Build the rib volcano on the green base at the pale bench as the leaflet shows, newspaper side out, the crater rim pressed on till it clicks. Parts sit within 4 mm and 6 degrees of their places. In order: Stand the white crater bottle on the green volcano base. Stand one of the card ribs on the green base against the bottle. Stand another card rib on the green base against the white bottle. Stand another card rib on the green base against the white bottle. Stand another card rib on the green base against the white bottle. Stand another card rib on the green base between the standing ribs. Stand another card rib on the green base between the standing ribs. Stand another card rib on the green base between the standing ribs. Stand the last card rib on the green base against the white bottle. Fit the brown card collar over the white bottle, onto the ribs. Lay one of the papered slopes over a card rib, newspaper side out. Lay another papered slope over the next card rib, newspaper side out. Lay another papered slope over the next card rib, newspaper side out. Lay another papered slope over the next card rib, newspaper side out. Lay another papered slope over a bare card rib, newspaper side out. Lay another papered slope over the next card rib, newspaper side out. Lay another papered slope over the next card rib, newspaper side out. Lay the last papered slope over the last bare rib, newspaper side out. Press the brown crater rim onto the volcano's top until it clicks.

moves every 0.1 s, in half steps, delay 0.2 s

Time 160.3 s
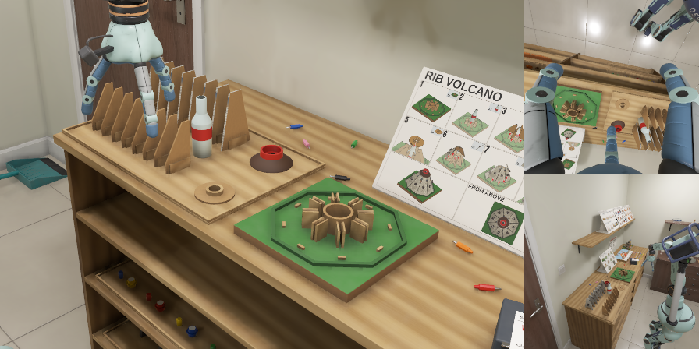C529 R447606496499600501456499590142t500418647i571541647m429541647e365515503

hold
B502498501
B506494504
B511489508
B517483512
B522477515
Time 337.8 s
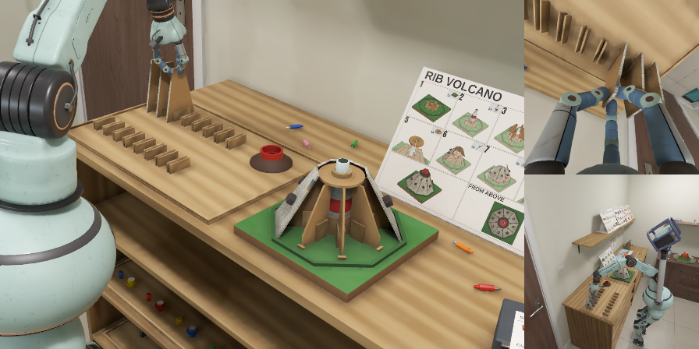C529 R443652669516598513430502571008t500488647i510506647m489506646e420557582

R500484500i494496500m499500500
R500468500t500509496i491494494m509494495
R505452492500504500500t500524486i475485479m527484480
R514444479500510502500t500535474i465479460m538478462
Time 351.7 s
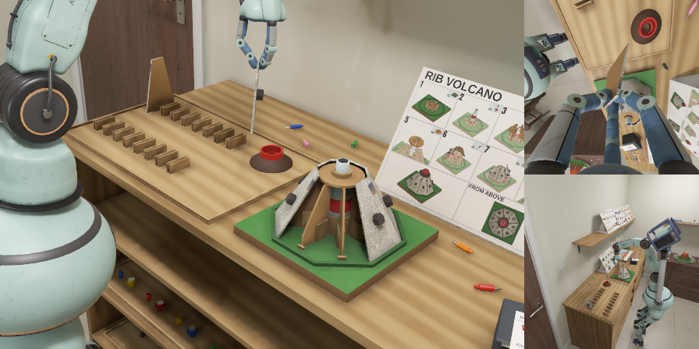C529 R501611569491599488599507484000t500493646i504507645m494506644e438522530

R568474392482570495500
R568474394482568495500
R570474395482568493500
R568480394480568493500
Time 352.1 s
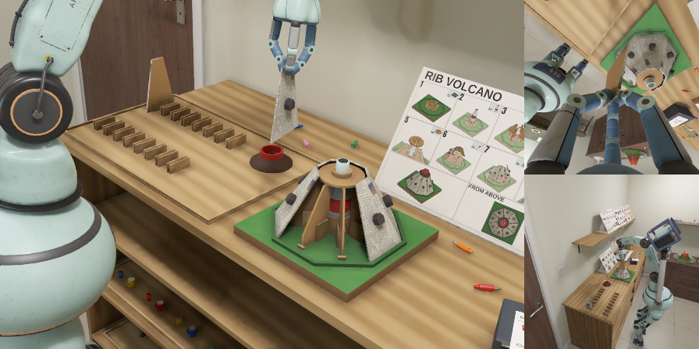C529 R515605545486598483576500436000t500493646i504507645m494506644e445524525

R568490394481568491500
R567516396479566490500
R563542402479562490500
R552576421483550491500
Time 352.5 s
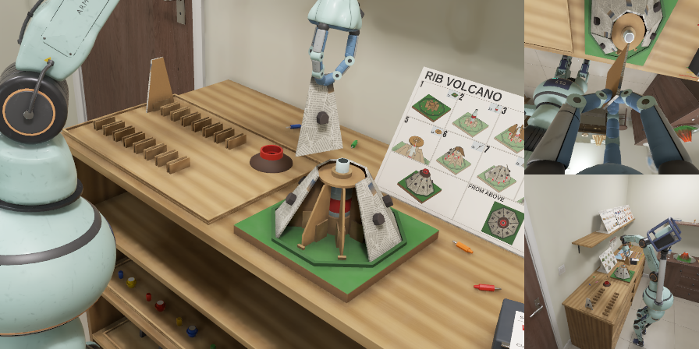C529 R528602525482596479540487409000t500493646i504507645m494506644e453528521

R538598441486536493500
R525606462490524495500
R516606479494514496500
R509596491
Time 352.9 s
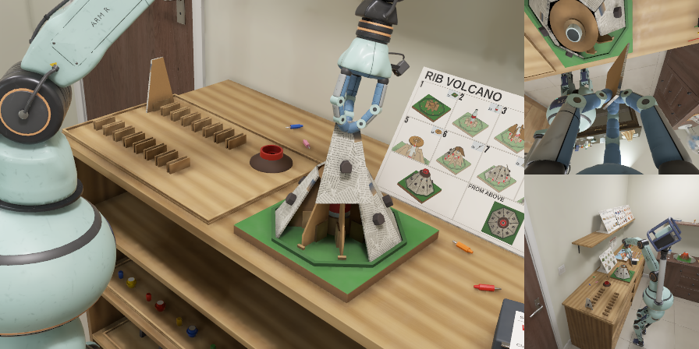C529 R538623508477594474504474403000t500493646i504507645m494506644e469540516

R504576496
R502560500500500498500
R502544502
R500522502
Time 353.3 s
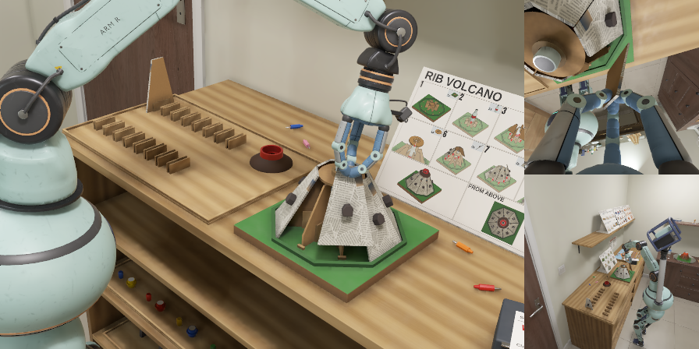C529 R539640506478594474501473404000t500493646i504507645m494506644e474546516

R498506500
hold
hold
R502500500
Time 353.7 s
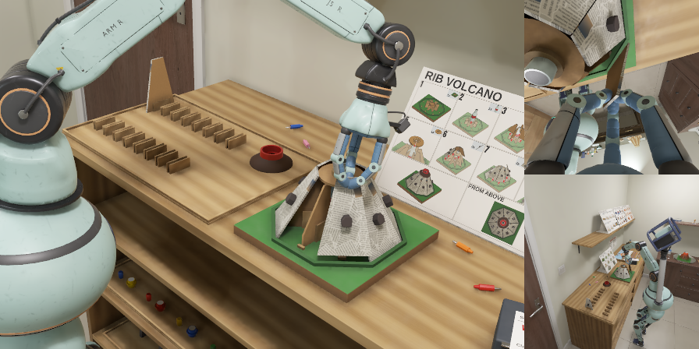C529 R539643506478594474501473404000t500493646i504507645m494506644e475546517

hold
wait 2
R497508508500498502500
R497516514500496504500
R499522512500496502500
